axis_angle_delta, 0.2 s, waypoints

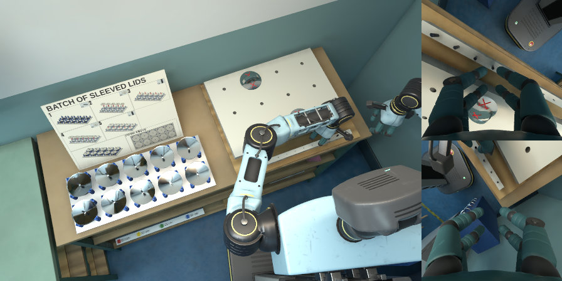R 398 -301 1005, 0 0 -100, 94 -35 0, 25, tips 18 -21 131, 19 21 131, -19 21 131, -19 -21 131. L 423 -140 880, 0 0 -100, -70 71 0, 14, tips 19 15 131, 19 -15 131, -19 -15 131, -19 14 131. Base. Camera 0 321 2057, 35 -4 -93, -10 -99 0

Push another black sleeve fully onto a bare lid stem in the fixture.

right position: 0.0 0.0 0.0; gripper: 2.6; thumb: 0.0 0.0 0.0; index: 0.0 0.0 0.0; middle: 0.0 0.0 0.0; ring: 0.0 0.0 0.0
left position: 0.1 0.2 -0.1; rotation: -0.75 -0.66 0.04 0.1; gripper: 1.5; thumb: 0.0 0.1 -0.1; index: 0.0 0.0 0.0; middle: 0.0 0.1 0.0; ring: 0.0 -0.1 -0.1
